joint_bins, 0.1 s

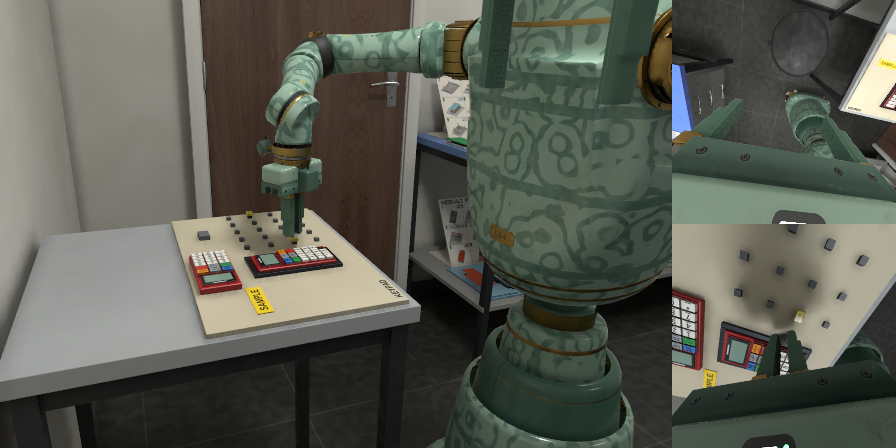R joints 97 47 -106 113 -126 89 99, 447 -211 51, 1 -1 -100, -84 -54 0, 11. L joints -4 136 22 104 164 -98 56, 431 344 350, 0 0 -100, 0 -100 0, 110. Torso joints 282. Base. Camera 720 652 372, -36 -87 -33, -93 38 2

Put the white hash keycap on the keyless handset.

122 125 133 134 121 134 167 19 128 128 128 128 128 128 128 255 128 128 128 128
